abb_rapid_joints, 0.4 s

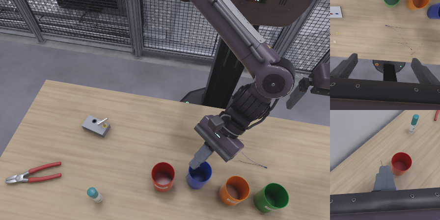R joints 109 7 -123 76 -78 -15 19, 650 -149 201, 52 -44 -73, -65 -76 0, 0. L joints 129 23 -113 92 -84 35 153, 500 111 318, 0 0 -100, 0 -100 0, 110. Torso joints 796. Camera 865 -199 782, -52 -8 -85, -18 98 2
T_ROB_R: MoveAbsJ [109.4,6.8,-123.4,76.3,-78.2,-15.1,19.2], vmax, fine, tool0;
T_ROB_R: g_MoveTo 0.0;
T_ROB_L: MoveAbsJ [128.5,23.4,-113.0,91.5,-83.5,34.6,153.0], vmax, fine, tool0;
T_ROB_L: g_MoveTo 110.0;
Set_torso [795.9];

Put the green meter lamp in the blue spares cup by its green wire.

T_ROB_R: MoveAbsJ [108.5,6.2,-123.7,75.5,-77.8,-15.4,19.3], vmax, fine, tool0;
